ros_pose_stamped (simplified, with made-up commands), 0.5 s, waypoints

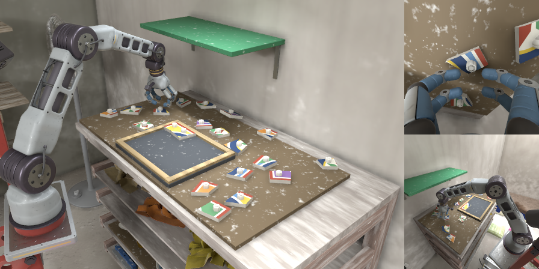R 881 350 53, 16 12 -98, -64 77 0, 34, tips 18 -25 131, 18 25 131, -18 25 131, -18 -25 131. Base. Camera 396 -1129 712, 37 80 -47, 91 -42 0
pose: {position: {x: 0.8806, y: 0.3502, z: 0.0528}, orientation: {x: -0.336, y: 0.936, z: 0.032, w: 0.096}}
gripper: {position: 0.0340}
thumb: {thumb_x: 0.0184, thumb_y: -0.0253, thumb_z: 0.1310}
index: {index_x: 0.0184, index_y: 0.0247, index_z: 0.1309}
middle: {middle_x: -0.0184, middle_y: 0.0253, middle_z: 0.1308}
ring: {ring_x: -0.0184, ring_y: -0.0249, ring_z: 0.1309}
base: {forward: 0.0000, left: 0.0000, turn_left: 0.000}

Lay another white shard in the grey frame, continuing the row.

pose: {position: {x: 0.8800, y: 0.3493, z: 0.0324}, orientation: {x: -0.336, y: 0.936, z: 0.032, w: 0.095}}
gripper: {position: 0.0185}
thumb: {thumb_x: 0.0184, thumb_y: -0.0185, thumb_z: 0.1310}
index: {index_x: 0.0184, index_y: 0.0151, index_z: 0.1309}
middle: {middle_x: -0.0184, middle_y: 0.0157, middle_z: 0.1307}
ring: {ring_x: -0.0184, ring_y: -0.0153, ring_z: 0.1309}
base: {forward: 0.0003, left: 0.0000, turn_left: 0.000}
